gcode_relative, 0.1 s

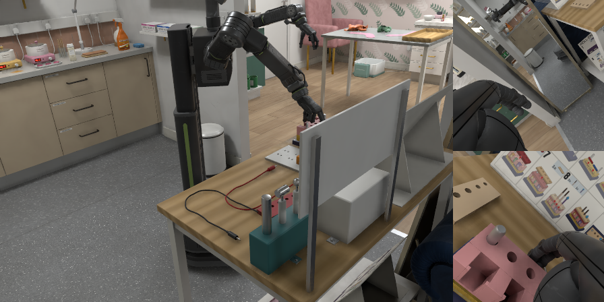R 436 -441 927, 0 1 -100, 71 -70 -1, 52, tips 12 7 105, 20 72 105, 5 72 105, -9 36 47, -18 35 43. L 522 249 1090, 0 0 -100, -72 70 0, 77, tips 13 5 105, 20 -84 106, 5 -84 106, -8 -34 55, -18 -33 50. Base. Camera 180 -1822 1495, -5 90 -43, 100 3 -6

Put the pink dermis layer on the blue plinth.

T1 G91 G1 X-0.3 Y0.0 Z-0.2 A0.0 B0.0 C0.0 S55.3
T1 M100 (thumb) -0.1 -1.7 0.1
T1 M100 (index) 0.1 1.9 0.0
T1 M100 (middle) 0.1 2.0 0.2
T2 G91 G1 X0.0 Y0.0 Z0.0 A0.0 B0.0 C0.0 S76.6
